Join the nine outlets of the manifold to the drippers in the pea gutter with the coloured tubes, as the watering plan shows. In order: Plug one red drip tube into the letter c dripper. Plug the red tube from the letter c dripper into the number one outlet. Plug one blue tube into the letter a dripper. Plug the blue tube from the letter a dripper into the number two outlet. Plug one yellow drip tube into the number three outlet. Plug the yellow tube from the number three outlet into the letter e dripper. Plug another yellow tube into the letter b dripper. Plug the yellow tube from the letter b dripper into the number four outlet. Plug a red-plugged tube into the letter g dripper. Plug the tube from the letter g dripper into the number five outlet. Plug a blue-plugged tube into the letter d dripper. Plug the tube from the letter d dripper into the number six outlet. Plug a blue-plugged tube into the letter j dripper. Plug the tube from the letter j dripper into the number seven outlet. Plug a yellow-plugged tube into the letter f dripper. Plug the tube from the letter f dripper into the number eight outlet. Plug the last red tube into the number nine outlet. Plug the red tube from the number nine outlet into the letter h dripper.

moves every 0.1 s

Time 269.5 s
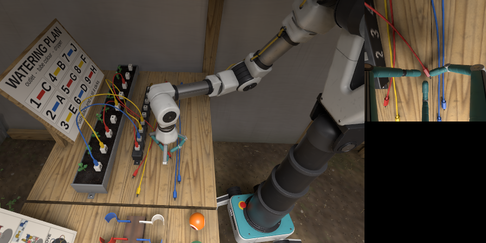C549 R484700373498600503582503442023t500482668i515509668m485509667e560632420

R501516503e495495508
R501513501e496495507
R501508500e497496505
R501504500e498498503
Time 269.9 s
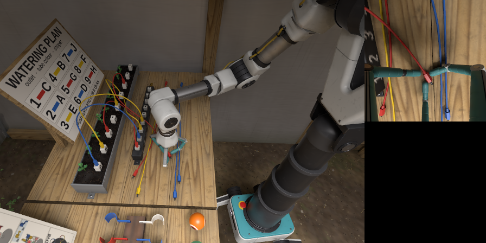C549 R484705374497600507581506441023t500482668i515509668m485509667e559630422

hold
Rt500503500i497499500m502499501
Rt500505500i496498500m504498501
Rt500505500i496498500
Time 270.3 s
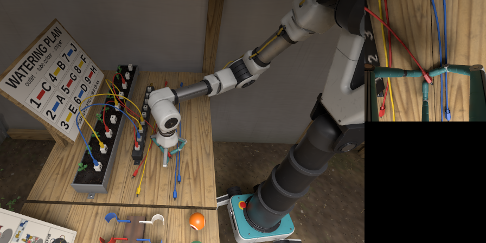C549 R484705374497600506580506441018t500485667i514508668m486508667e559630422

Rt500505500i501500500m499500501
Rt500501499i498499498m501499499
Rt500502498i495497497m504498498
R501500500t500502498i493496497m505497498
